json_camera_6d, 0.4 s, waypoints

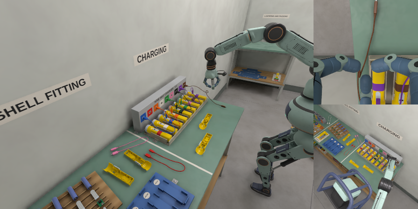R 410 -123 1204, 24 83 51, -91 38 -19, 19, tips 0 -17 133, 15 9 132, -15 9 132. Base. Camera 679, -4 -85 -53
{"arm": {"position": [0.410, -0.123, 1.204], "rotation": [0.352, 0.419, -0.837, -0.906, 0.378, -0.192], "gripper": 0.019, "thumb": [0.000, -0.017, 0.133], "index": [0.015, 0.009, 0.132], "middle": [-0.015, 0.009, 0.132]}, "base": [0.000, 0.000, 0.000]}

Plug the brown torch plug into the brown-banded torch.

{"arm": {"position": [0.426, -0.104, 1.202], "rotation": [-0.183, 0.493, -0.850, -0.932, 0.188, 0.310], "gripper": 0.019, "thumb": [0.000, -0.016, 0.133], "index": [0.015, 0.009, 0.132], "middle": [-0.016, 0.009, 0.133]}, "base": [0.000, 0.000, 0.000]}
